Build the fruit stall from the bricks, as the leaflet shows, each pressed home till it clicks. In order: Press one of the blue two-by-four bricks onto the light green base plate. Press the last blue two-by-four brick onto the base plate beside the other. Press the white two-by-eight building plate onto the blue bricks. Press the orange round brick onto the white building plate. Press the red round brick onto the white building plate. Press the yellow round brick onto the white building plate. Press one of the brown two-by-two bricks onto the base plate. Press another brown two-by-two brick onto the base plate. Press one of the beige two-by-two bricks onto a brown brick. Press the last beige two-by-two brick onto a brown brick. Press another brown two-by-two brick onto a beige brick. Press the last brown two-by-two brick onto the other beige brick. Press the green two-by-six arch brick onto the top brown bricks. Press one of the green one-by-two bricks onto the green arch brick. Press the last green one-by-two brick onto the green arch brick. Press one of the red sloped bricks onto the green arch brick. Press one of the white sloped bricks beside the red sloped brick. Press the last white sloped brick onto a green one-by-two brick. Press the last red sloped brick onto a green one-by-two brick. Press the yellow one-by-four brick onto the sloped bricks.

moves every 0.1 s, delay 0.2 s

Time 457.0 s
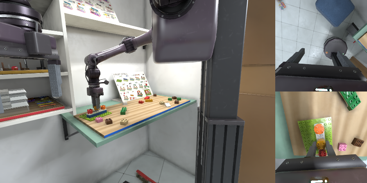C510 R433560452500600499577499436031e489460491 L449514312500600500518500598110e501420265

R502499501
hold
hold
hold
R501502501
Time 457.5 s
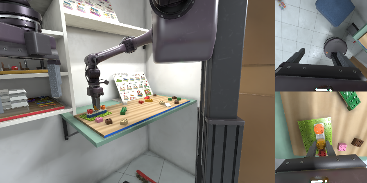C510 R433559453500600499577499436031e489460491 L449514312500600500518500598110e501420265

R501504502500500501500
R502505501
R502505501
R501507500
R501509500
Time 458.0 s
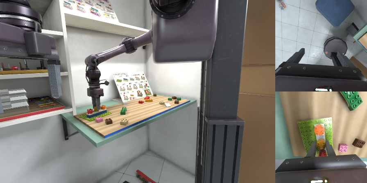C510 R433561453500600499577500436031e489461492 L449514312500600500518500598110e501420265

R501509501
hold
hold
hold
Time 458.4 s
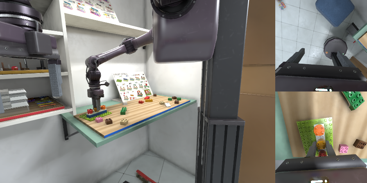C510 R433562453499600500577500436031e489462491 L450514312500600500518500598110e501420266

R501503501
R501500501500500500510
hold
hold
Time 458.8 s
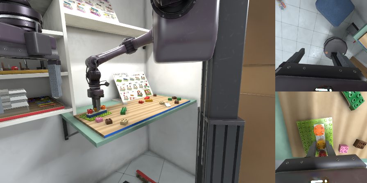C510 R433562453500600500577500436031e489462491 L449514312500600500518500598110e501420266

hold
hold
R501499500
R501497500
